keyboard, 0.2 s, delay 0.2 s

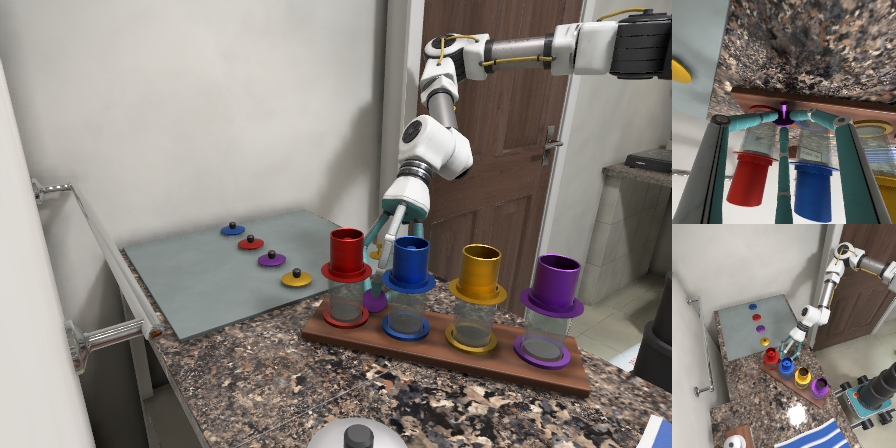R 70 353 626, -33 73 -60, 74 -20 -65, 21, tips 0 -17 199, 15 9 199, -15 8 200. Base. Camera 1310, 0 35 94, 100 -1 0

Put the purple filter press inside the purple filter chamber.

> x8 thumb 0 5 0 index -3 -3 0 middle 3 -2 0
